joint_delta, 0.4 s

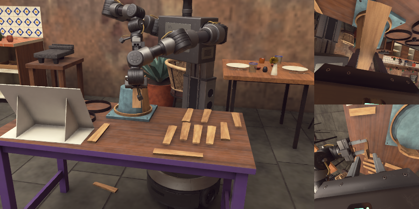R joints 109 7 -93 106 -66 -4 51, 509 61 1080, 30 37 -88, -56 -68 -47, 36. L joints 91 11 -126 45 -66 86 -2, 554 114 962, -56 -67 -48, 77 -64 0, 39. Torso joints 739. Base. Camera 1495 1272 1380, -65 -69 -33, -73 68 2

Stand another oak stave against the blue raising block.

R468476478465512471480500 L500500499500501501500491 B500500500
